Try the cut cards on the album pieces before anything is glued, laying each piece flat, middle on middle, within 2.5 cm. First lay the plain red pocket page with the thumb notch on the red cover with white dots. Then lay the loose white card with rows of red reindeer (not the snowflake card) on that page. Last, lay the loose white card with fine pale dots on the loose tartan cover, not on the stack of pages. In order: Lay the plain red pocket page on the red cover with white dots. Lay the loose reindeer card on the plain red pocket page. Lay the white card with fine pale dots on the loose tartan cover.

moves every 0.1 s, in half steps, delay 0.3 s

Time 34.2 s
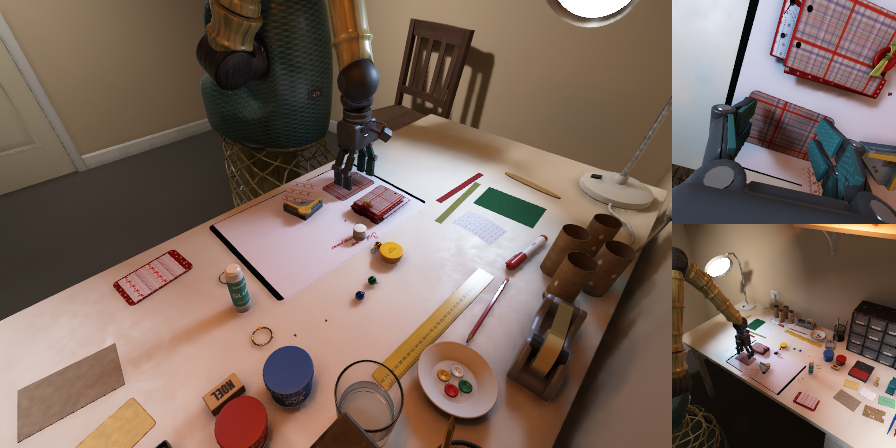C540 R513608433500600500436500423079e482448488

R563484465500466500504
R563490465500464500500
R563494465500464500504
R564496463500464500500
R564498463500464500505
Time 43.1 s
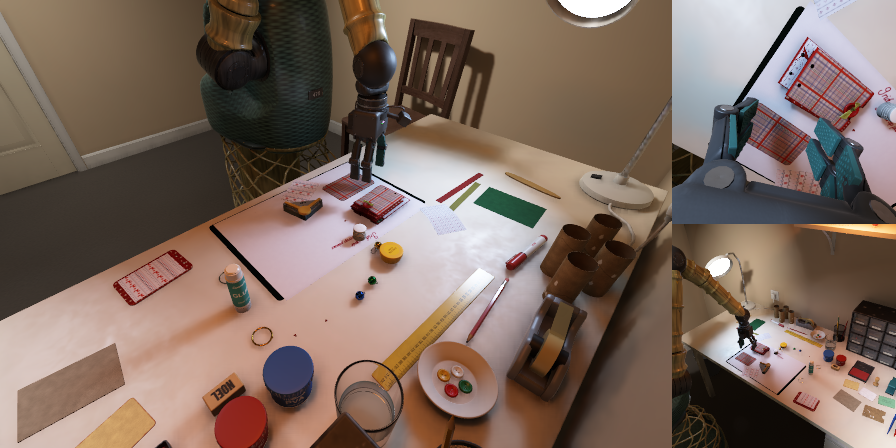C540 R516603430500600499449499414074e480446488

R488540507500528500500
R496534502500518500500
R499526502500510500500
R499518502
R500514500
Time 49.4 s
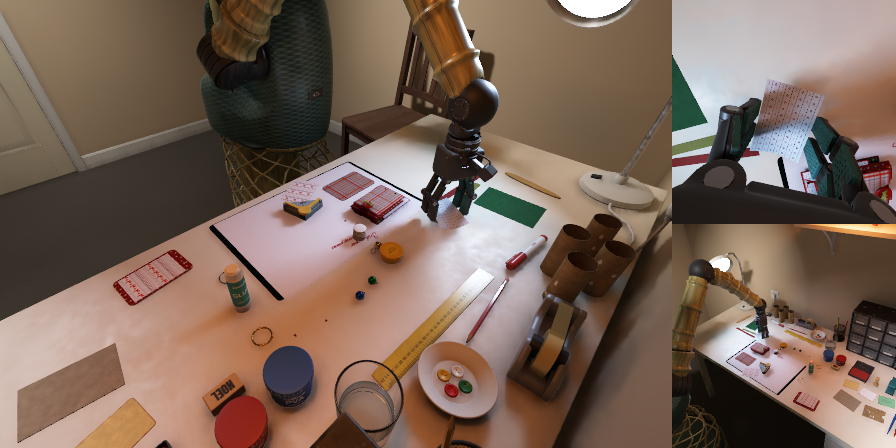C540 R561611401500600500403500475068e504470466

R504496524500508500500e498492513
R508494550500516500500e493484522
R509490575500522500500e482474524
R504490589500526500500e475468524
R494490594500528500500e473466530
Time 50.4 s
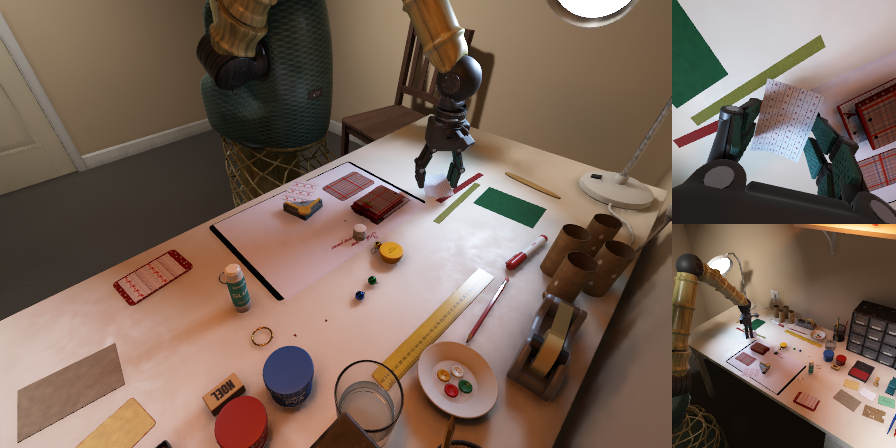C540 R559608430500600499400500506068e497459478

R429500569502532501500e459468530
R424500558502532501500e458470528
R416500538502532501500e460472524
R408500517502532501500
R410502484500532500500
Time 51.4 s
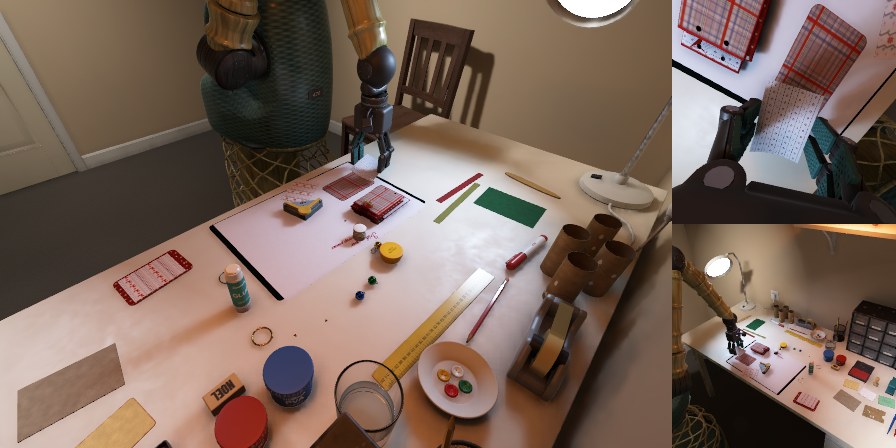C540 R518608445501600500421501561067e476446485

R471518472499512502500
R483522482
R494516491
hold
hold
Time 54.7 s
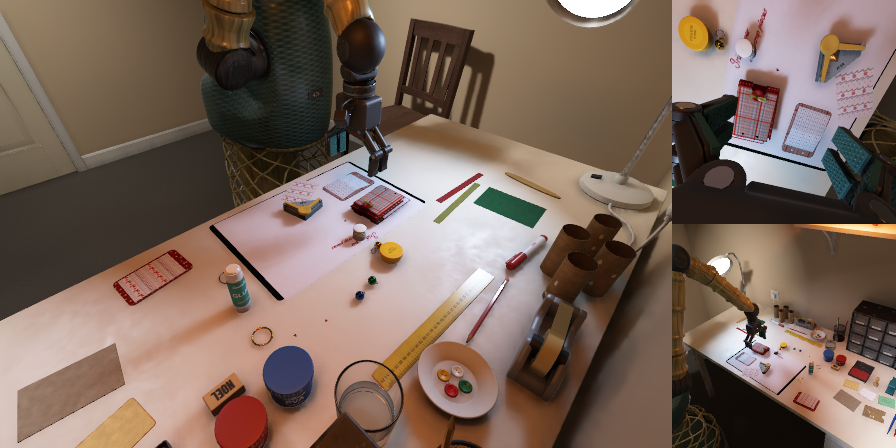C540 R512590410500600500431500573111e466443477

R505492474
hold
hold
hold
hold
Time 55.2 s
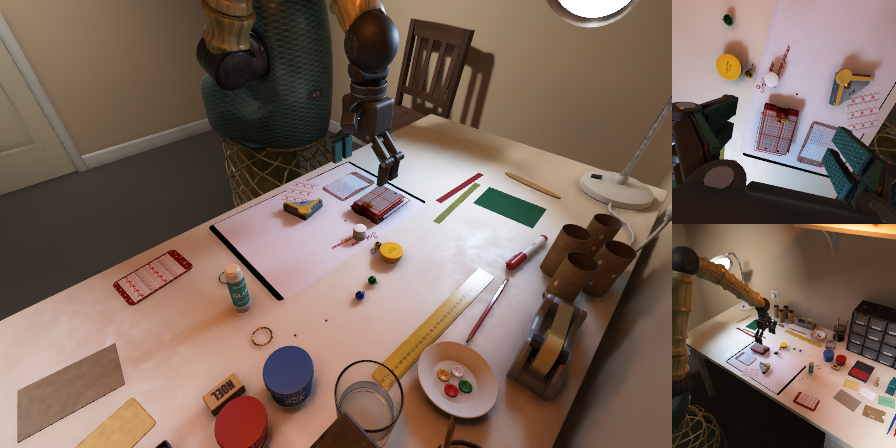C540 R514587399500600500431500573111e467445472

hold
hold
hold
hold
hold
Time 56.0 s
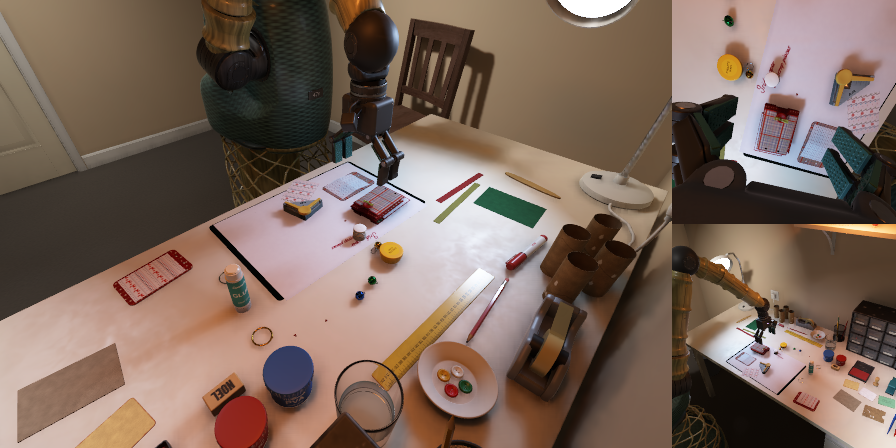C540 R514587399500600500431500573111e467445472

done
